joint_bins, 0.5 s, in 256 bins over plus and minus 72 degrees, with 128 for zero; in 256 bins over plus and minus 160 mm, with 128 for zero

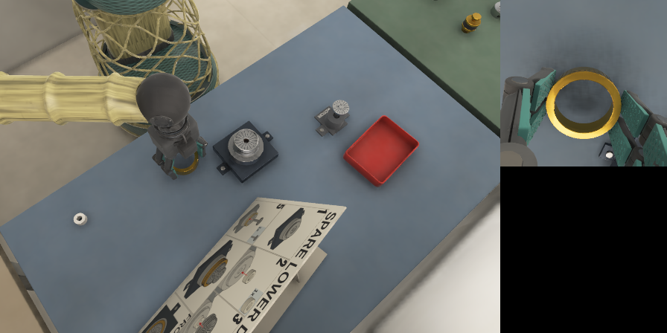R joints 100 45 86 102 98 92 -133, 751 -185 36, 0 0 -100, -17 99 0, 68. Torso joints 437. Camera 1093 -262 776, -30 24 -92, 55 84 4

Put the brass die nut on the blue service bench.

127 128 127 128 127 126 128 121 128
